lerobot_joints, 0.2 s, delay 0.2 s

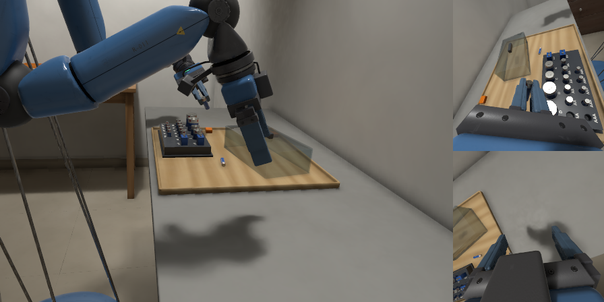R joints 1 -5 125 0 -96 17, 472 -221 938, 41 -1 -91, -29 -95 -12, 94. L joints 42 11 85 59 -112 51, 462 319 909, 30 -81 -51, -88 -3 -47, 13. Torso joints 713. Base. Camera 272 -781 1121, 23 92 -32, 97 -22 7
{"right_j1.pos": 0.7, "right_j2.pos": -4.8, "right_j3.pos": 125.2, "right_j4.pos": -0.2, "right_j5.pos": -95.9, "right_j6.pos": 17.5, "right_grip.pos": 100, "left_j1.pos": 42.0, "left_j2.pos": 10.9, "left_j3.pos": 84.9, "left_j4.pos": 59.4, "left_j5.pos": -111.8, "left_j6.pos": 50.7, "left_grip.pos": 14, "t1.pos": 713.2, "forward.pos": 0.0, "left.pos": 0.0, "turn_left.pos": 0.0}

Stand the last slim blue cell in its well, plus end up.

{"right_j1.pos": 0.6, "right_j2.pos": -4.8, "right_j3.pos": 125.2, "right_j4.pos": -0.3, "right_j5.pos": -95.8, "right_j6.pos": 17.5, "right_grip.pos": 100, "left_j1.pos": 55.5, "left_j2.pos": 3.7, "left_j3.pos": 83.2, "left_j4.pos": 73.0, "left_j5.pos": -111.4, "left_j6.pos": 67.6, "left_grip.pos": 0, "t1.pos": 713.2, "forward.pos": 0.0, "left.pos": -0.2, "turn_left.pos": 0.0}
